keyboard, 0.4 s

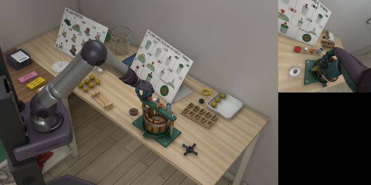R 37 1203 1257, 0 100 1, 95 0 31, 24, tips 12 28 124, 25 64 125, 8 69 125, -9 41 58, -21 41 53. Base. Camera 1391, 1 68 73, 100 -1 0

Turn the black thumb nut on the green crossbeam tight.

> w1 e10 x15 middle 0 -2 -1 ring -1 1 -1 little 0 0 -1
